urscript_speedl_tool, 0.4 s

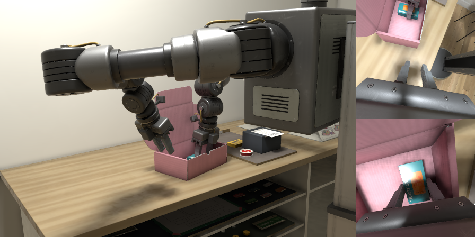R 83 471 1349, -13 98 12, 67 0 75, 55. L -47 352 1106, 34 87 37, 74 0 -67, 30. Base. Camera 492, -1 23 97, 100 3 0

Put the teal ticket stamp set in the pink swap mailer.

speedl(in_tool([0.000, 0.000, 0.000, 0.00, 0.00, 0.00]), a=5) # right
rq_move(94) # right
speedl(in_tool([0.000, 0.000, 0.000, 0.00, 0.00, 0.00]), a=5) # left
rq_move(185) # left
set_base([0.000, 0.000, 0.000])
